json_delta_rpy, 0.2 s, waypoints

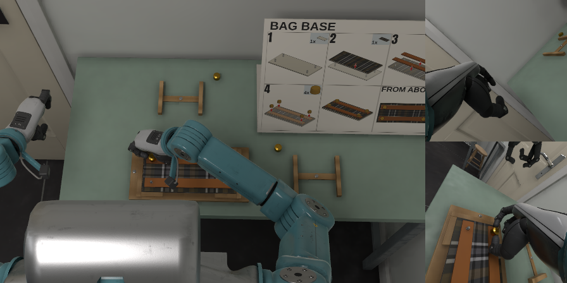R 447 38 23, 0 0 -100, 49 87 0, 9, tips 12 31 106, 25 63 108, 7 45 69. L 504 274 119, 41 -7 -91, -89 16 -42, 19, tips 17 -23 106, 17 -70 108, 6 -43 74. Base. Camera -52 -124 1310, 39 2 -92, 3 -100 -1

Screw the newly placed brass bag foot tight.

{"right": {"position": {"x": 0.3, "y": 0.0, "z": 0.2}, "grip": 0.03, "thumb": {"thumb_x": -4.4, "thumb_y": 4.0, "thumb_z": 0.0}, "index": {"index_x": 3.4, "index_y": -5.6, "index_z": -0.5}, "middle": {"middle_x": 0.0, "middle_y": 0.0, "middle_z": -0.8}}, "left": {"position": {"x": 0.1, "y": -0.1, "z": 0.1}, "grip": 0.20, "thumb": {"thumb_x": -0.4, "thumb_y": 0.1, "thumb_z": 0.5}, "index": {"index_x": -0.3, "index_y": 0.1, "index_z": -0.7}, "middle": {"middle_x": 0.0, "middle_y": -0.1, "middle_z": 0.0}}, "base": {"forward": -0.1, "left": -0.2, "turn_left": 0.0}}
